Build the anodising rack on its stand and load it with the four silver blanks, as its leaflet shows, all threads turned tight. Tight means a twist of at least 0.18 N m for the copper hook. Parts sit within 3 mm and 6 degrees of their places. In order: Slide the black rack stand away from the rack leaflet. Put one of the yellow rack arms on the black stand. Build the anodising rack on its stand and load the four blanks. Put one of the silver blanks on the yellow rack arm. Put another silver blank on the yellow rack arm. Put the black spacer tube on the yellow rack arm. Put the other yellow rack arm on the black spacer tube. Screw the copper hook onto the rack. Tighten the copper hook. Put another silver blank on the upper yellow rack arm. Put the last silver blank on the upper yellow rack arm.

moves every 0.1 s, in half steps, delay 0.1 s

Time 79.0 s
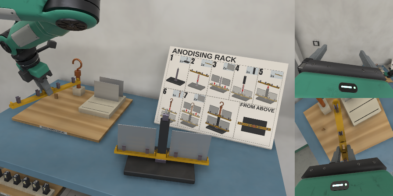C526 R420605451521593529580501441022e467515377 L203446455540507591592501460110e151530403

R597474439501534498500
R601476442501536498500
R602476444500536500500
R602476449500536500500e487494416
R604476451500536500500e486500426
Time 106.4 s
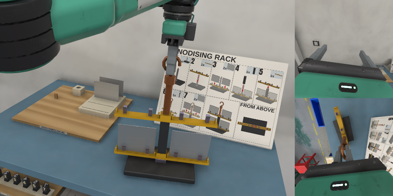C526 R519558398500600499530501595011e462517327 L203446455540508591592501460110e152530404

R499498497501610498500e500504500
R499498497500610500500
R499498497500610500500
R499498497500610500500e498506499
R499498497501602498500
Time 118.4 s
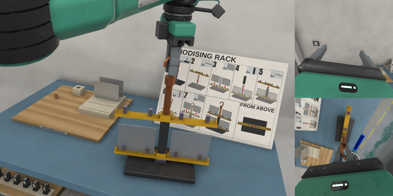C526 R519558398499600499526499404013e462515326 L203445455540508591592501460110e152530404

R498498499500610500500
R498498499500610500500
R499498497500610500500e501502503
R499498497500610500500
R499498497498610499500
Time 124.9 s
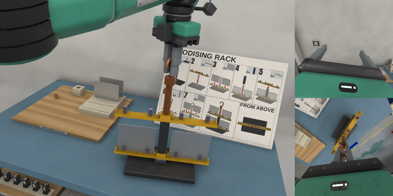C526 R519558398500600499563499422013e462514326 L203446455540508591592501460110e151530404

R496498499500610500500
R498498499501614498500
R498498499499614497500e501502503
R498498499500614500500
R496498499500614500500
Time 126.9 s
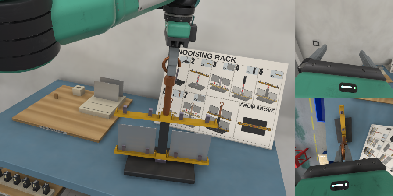C526 R520558398499600499504501600008e462517327 L203445455540508591592501460110e152530404

hold
hold
R496496499498504499525
hold
hold
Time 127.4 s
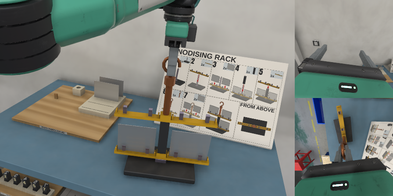C526 R519558398499600499509501600020e462517327 L203445455540508591592501460110e151530404

R497498497
R499490496
R499476496
R499462497
R498452499
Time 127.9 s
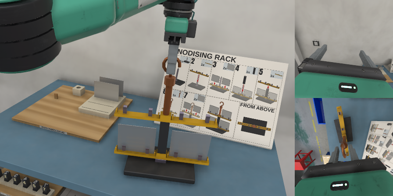C526 R519555398500600498510502599033e462517327 L203445455540508591592501460110e151530404

R496452499
R496460499
R499474497500474500500e501488503
R501486498500430500500
R499496497502400501500
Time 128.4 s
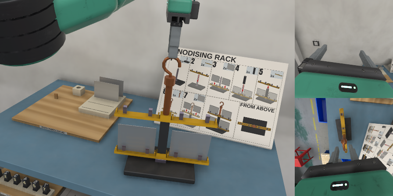C526 R519546398500600498497502600033e463515329 L203446455540508591592501460110e152530404

R498498499502390501500
R499498497500388500500
R499498497500386500500e501498503
R493492508500408500507
R484482524498446499500
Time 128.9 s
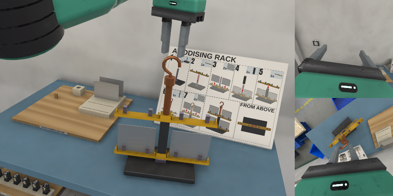C526 R519546398500600499419500558033e463513328 L203446455540508591592501460110e152530404

R470476547494470498500
R460478567492472498500
R455488580493468496500
R454502578493466496500
R458514571493464496500
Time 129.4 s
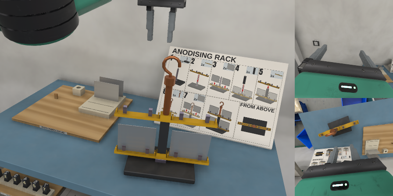C526 R510542415503600494402504520040e466511337 L203446455540508591592501460110e152530404

R460522565492464498500
R463528562492464498500
R467532559492464498500
R470534555493464496500
R470534553493464496500
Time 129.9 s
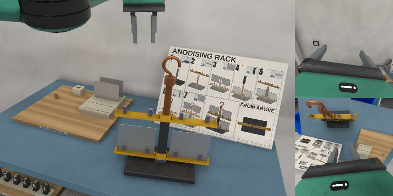C526 R501548430508599489401507490040e468510349 L203446455540508591592501460110e152530404

R471536552493464496500
R471538550492464498500
R472540548492464498500
R474540548493464496500
R474542548493464496500
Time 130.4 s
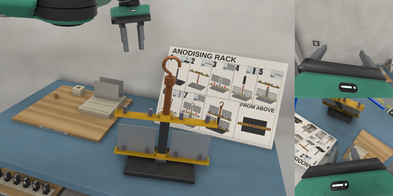C526 R493560446516598485411508454040e469510361 L203446455540508591592501460110e152530404

R472544548493464496500
R475546546493464496500
R474546548492464498500e497504549
R473548550492464498500e494506551
R471552550493464496500e493508554
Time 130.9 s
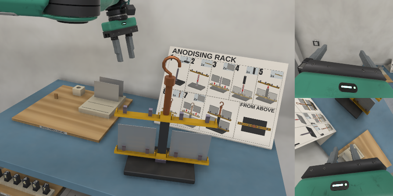C526 R486573459524596485432506427040e468512373 L203445455540508591592501460110e152530404

R471558552493464496500
R472558556493464496500
R470562555493464496500
R470564555493466496500
R474556548494474498500
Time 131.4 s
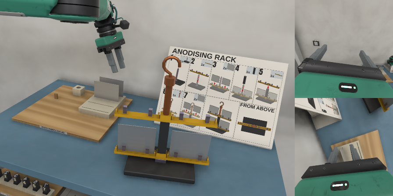C526 R479589473532594487459502409040e465515388 L203446455540508591592501460110e151530404

R480542536498482499500
R488524519500490500500
R494510506500494500500
R497502501
hold
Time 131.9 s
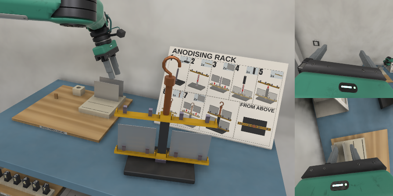C526 R475598480534593489471499404040e462519397 L203446455540508591592501460110e151530404

hold
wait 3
R501500498
hold
hold
hold
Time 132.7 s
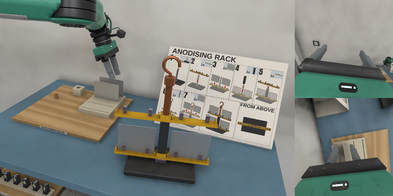C526 R475598481534593489471500404040e461519397 L203446455540508591592501460110e151530404

R501518498
R501542498
R499554497e491514514
R499554497e491514516
R501542498e493512517
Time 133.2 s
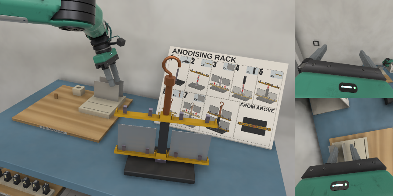C526 R475605481534593489471499404040e460521399 L203446455540508591592501460110e152530404

R501530498
R498510499
R499502497
hold
R501498498502500501460
hold
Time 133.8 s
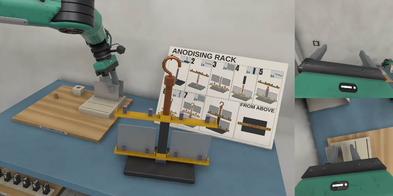C526 R475612481534593489471500404040e459523401 L203446455540508591592501460110e151530403

hold
R499500497
hold
hold
hold
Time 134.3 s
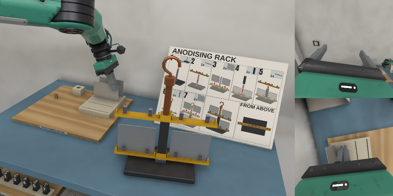C526 R475612480534593490471500404001e460523400 L203446455540508591592501460110e151530403

hold
R498478499
R501458498
R506452494
R512460483
R527462469
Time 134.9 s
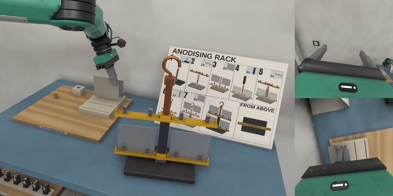C526 R476605480534593490471500404001e461521398 L203446455540508591592501460110e151530403

R542456455500498500500
R555448440500496500500
R561444433500496500500
R565442428498496499500
R565442428498494499500
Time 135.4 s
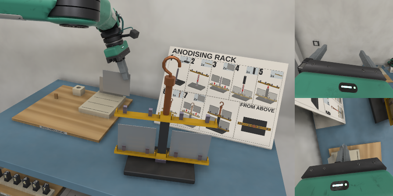C526 R487594468534593491473500404001e466516383 L203446455540508591592501460110e151530403

R565444428500494500500
R565446428500494500500
R566450426500494500500
R567452427500494500500
R570454426500494500500
